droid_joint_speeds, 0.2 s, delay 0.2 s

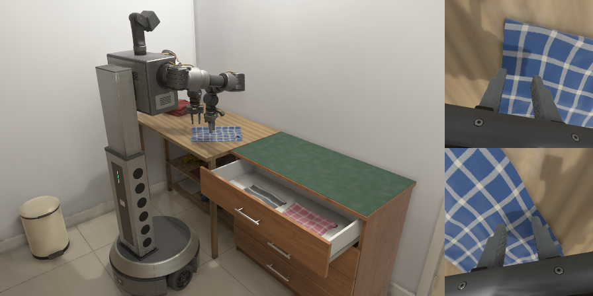R joints 78 11 -104 94 -70 -16 60, 480 -63 854, 7 6 -100, -93 -37 -9, 34. L joints 88 10 -121 91 -61 -6 36, 512 121 855, 6 6 -100, 70 -71 0, 34. Torso joints 806. Base. Camera -984 -1543 1670, 66 63 -41, 68 -73 -2

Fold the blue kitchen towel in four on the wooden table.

[-0.01, -0.16, -0.01, 0.02, -0.08, -0.01, 0.96, 0.63, 0.00, 0.07, -0.01, -0.11, 0.06, 0.11, -0.18, 0.65, 0.000, 0.000, 0.000, 0.00]
